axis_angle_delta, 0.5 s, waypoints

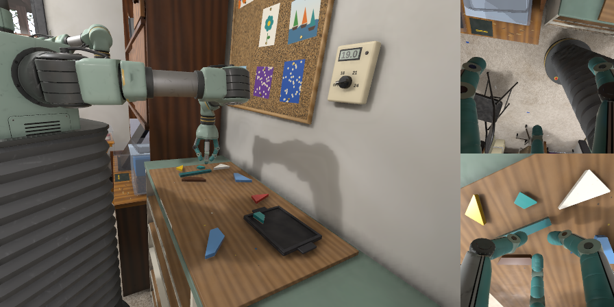R 506 -292 80, 0 0 -100, 3 -100 0, 33, tips 0 -24 147, 21 13 147, -21 13 147. L 417 176 295, 0 0 -100, 0 -100 0, 142, tips 0 82 147, 71 -41 147, -71 -41 147. Base. Camera -256 -720 374, 88 37 -29, 41 -91 8

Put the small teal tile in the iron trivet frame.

right position: 3.2 4.7 -0.2; rotation: -0.01 0.01 1.00 6.3; gripper: 3.3; thumb: 0.0 0.1 0.0; index: 0.0 0.0 0.0; middle: 0.1 0.0 0.0
left rotation: -0.19 -0.93 -0.32 0.1
base: 0.0 0.0 0.0
